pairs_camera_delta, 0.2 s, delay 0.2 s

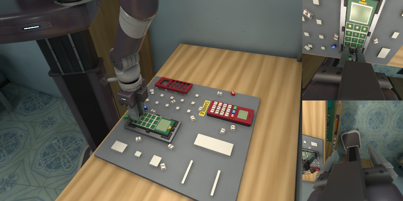R -463 1 511, 12 73 67, -99 9 9, 94. L -46 44 735, 12 73 67, -46 64 -61, 24. Base. Camera 572, -12 -73 -67

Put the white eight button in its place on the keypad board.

R: rotation rx=-0.1 ry=+0.0 rz=+0.0 | L: position x=+11 y=-10 z=+4 rotation rx=+2.4 ry=+16.1 rz=+14.4 grip=-1 | base forward=+0 left=+0 turn_left=+0.0
